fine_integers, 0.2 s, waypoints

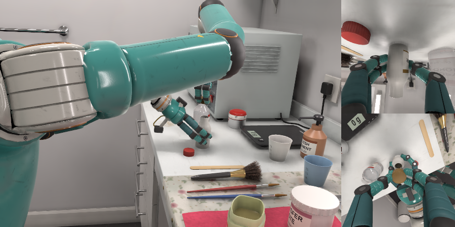R 642 -150 152, 0 0 -100, -96 -29 0, 20, tips 0 -19 144, 12 19 146, -12 18 146. L 643 -155 39, 51 -60 -61, 76 65 0, 35, tips 0 26 145, 12 -27 146, -12 -25 146. Camera -156 -589 384, 78 55 -30, 58 -81 5
64190,-14993,15230,25186,-18729,-55,2012,0,-1861,14447,1152,1918,14614,-1152,1804,14582,64276,-15480,3851,9490,20662,-4676,3501,0,2610,14512,1152,-2741,14638,-1151,-2461,14622

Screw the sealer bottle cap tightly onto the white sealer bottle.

64201,-15007,15244,25186,-18729,-56,514,0,1141,12890,1151,-777,13417,-1151,-578,13498,64275,-15476,3751,9492,20667,-4665,2001,0,-58,13431,1151,-541,13941,-1151,-621,13981
